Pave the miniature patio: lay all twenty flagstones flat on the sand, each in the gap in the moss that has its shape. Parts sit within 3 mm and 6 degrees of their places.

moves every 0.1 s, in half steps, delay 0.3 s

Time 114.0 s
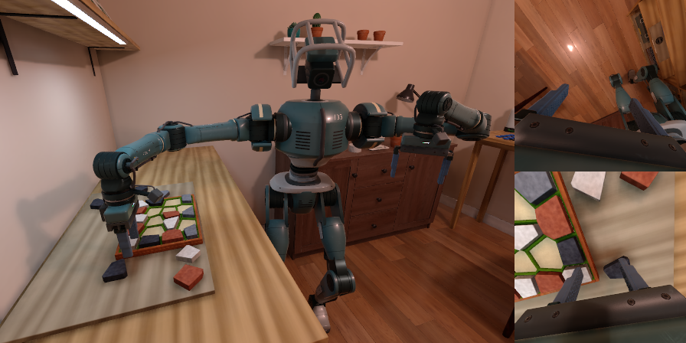C522 R418605378500600501525501403065e429550454 L618575417500600501409499542110e679543453

R496510494
hold
hold
R500500500
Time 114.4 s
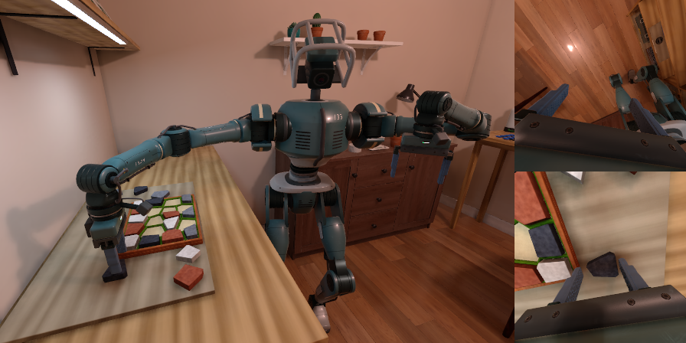C522 R415609372500600501530501405065e435551444 L618575417500600501409499542110e679543453

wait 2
R501508498
R501516498499498502500
R501520498
R500518500499500502492
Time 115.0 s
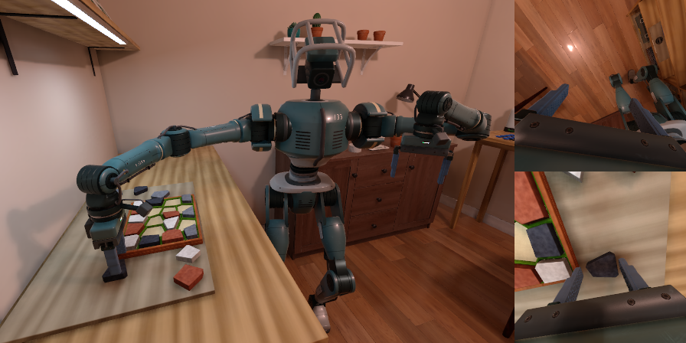C522 R415609372499600500530501405065e435551444 L618575417500600501409499542110e679543453

R500512500
R500504500500500500492
hold
R500498500500500500492
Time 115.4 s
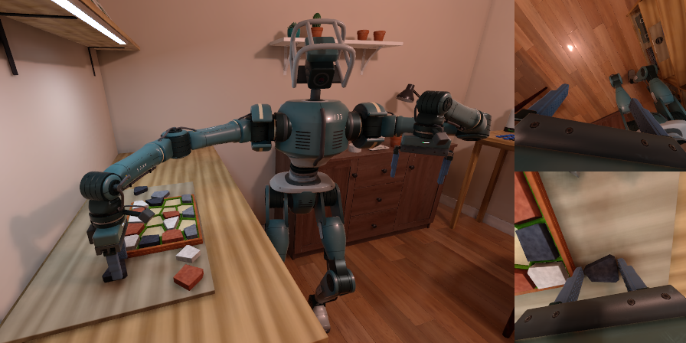C522 R415613371498600500531501405059e435553444 L618575417500600501409499542110e679543453

R500486500
R499468502500500500492
R501456515
R502456532
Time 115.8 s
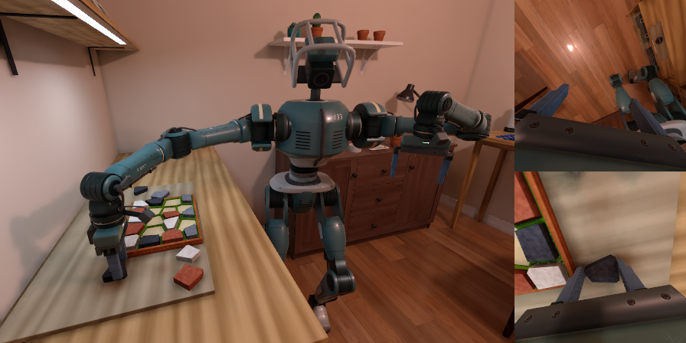C522 R415613371498600500531501405059e435553444 L618575417500600501409499542110e679543453

R503466560
R506476587501500498500
R507488604
R508496613501498498500
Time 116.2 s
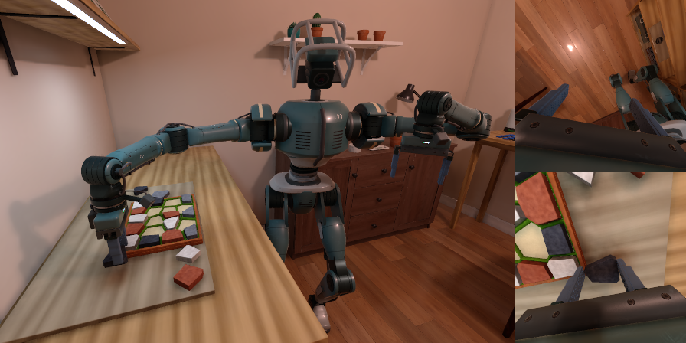C522 R415605375498600500531501405059e432550448 L618575417500600501409499542110e679543453

R508500613
R508502613
R507502608e494500604
R506502599e502502594
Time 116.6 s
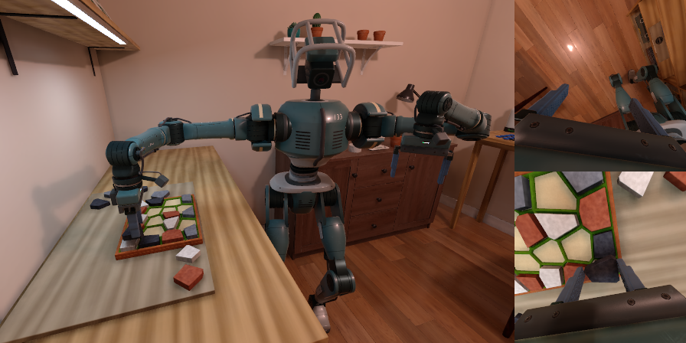C522 R417602399498600500532500405059e424549471 L618575417500600501409499542110e679543453

R505508572e505502567
R504514544e503500539
R502514520
hold
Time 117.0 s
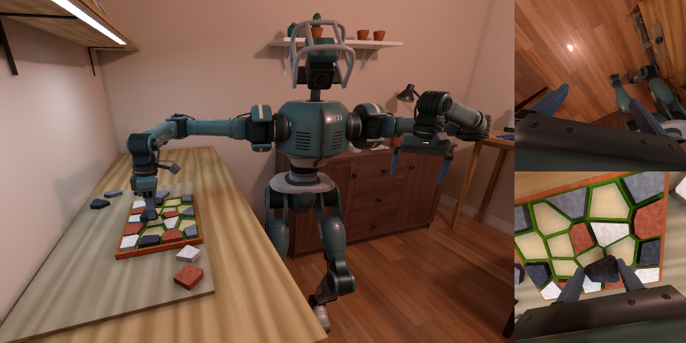C522 R419602421498600500532500405059e422549494 L618575417500600501409499542110e679543453

R500502500
hold
hold
hold
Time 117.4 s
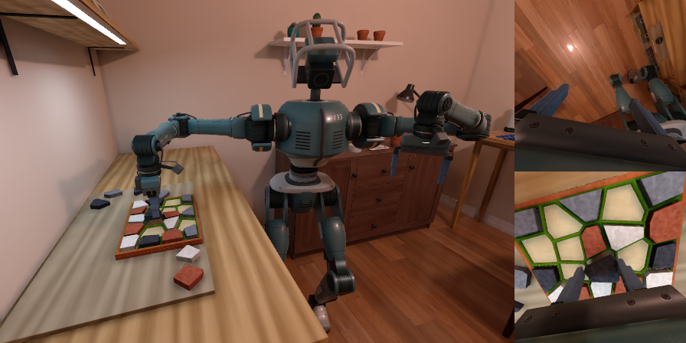C522 R419605425499600500532500405059e423549500 L618575417500600501409499542110e679543453

hold
R499508502501500498500
R499516502501498496500
R500520500
R500520500
R500516500
R500510500500500500510
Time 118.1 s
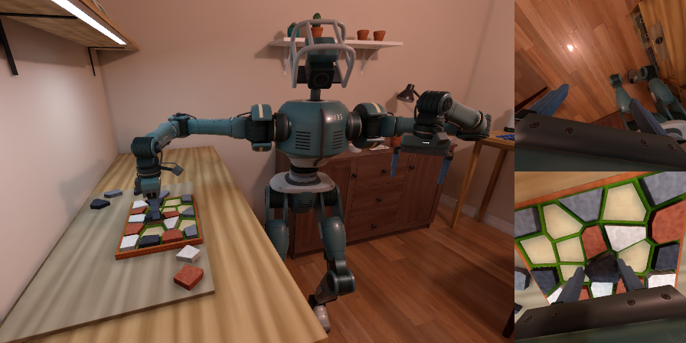C522 R419606425500600501532501405059e423549500 L618575417500600501409499542110e679543453

R500504500500500500507
hold
hold
hold
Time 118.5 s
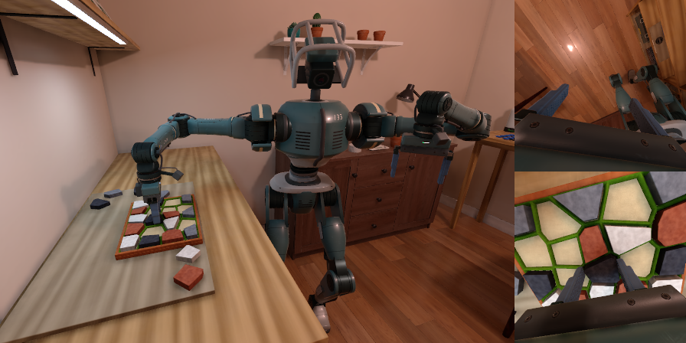C522 R419610425501600501532501405062e423549499 L618575417500600501409499542110e679543453

hold
R500486500
R499474502500502500500
R490468505500512500500
R477468511500524500511
R456480523501546498500
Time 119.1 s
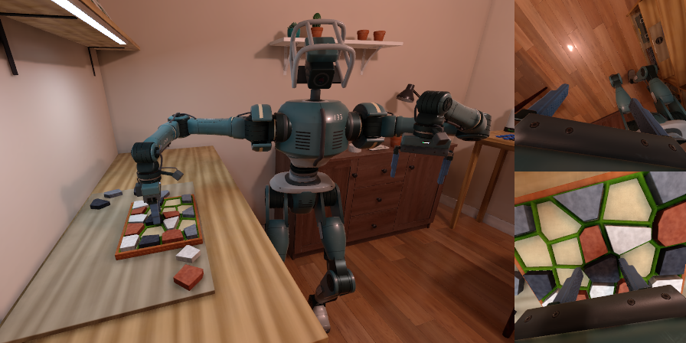C522 R419610425501600501532501405066e423549499 L618575417500600501409499542110e679543453

R436494533501566498500e502506524
R426500538499578497500e505508523
R421500540499586497500e505502523
R420500542499586497500e503500516
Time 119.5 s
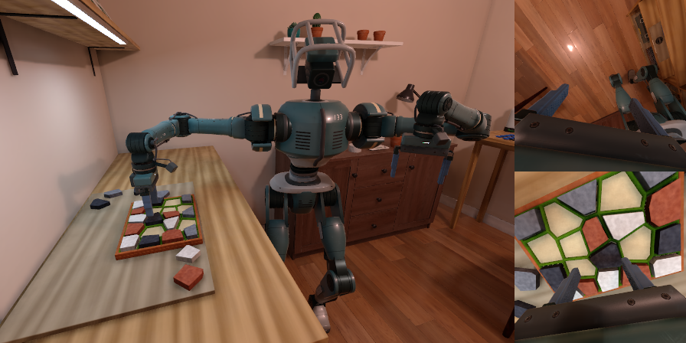C522 R414603428501600501513501401077e423548502 L618575417500600501409499542110e679543453

R418502542498586499500e502500511
R416502541500586500500e502500505
R419500540500586500500
R419500540498586499500
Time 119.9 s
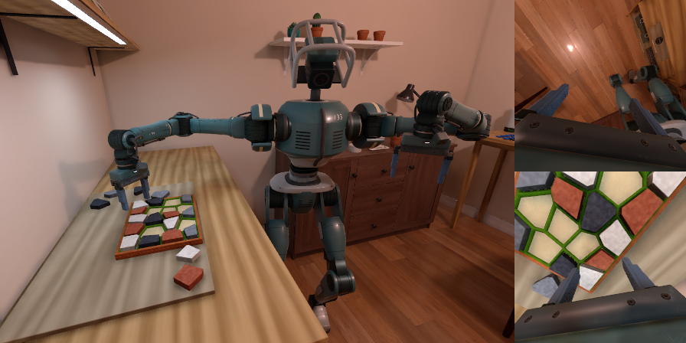C522 R397603437503600498452500412077e424549506 L618575417500600500409499542110e679543453

R418500542497586501500e495500490
R418500542497586501500e495504484
R419502540497584501500e492502474
R421510539499580502500e493502466
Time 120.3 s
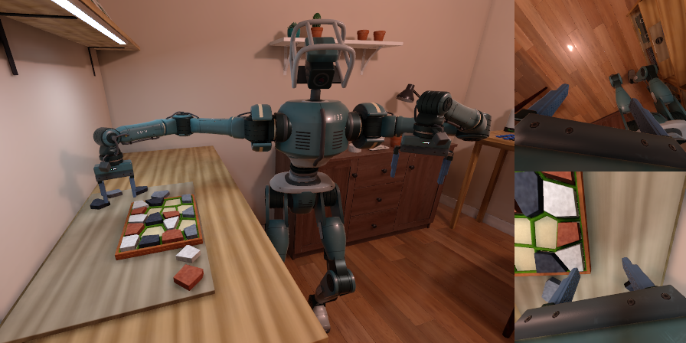C522 R378603446502600496408500460077e424549506 L618575417500600501409499542110e679543453

R429520535499574502500
R447524526499556502500
R467522516499532502500
R485514507499514502500
